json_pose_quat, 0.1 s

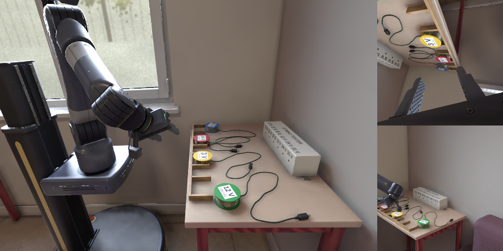R 394 -138 196, 36 69 -63, -91 12 -39, 55. Base. Camera 491 -678 444, -5 92 -38, 100 3 -5
{"arm": {"position": [0.394, -0.138, 0.196], "rotation": [0.413, -0.653, 0.624, 0.121], "gripper": 0.055}, "base": [0.000, 0.000, 0.000]}

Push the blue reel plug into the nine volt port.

{"arm": {"position": [0.430, -0.101, 0.179], "rotation": [0.318, -0.750, 0.573, 0.087], "gripper": 0.032}, "base": [0.000, 0.000, 0.001]}
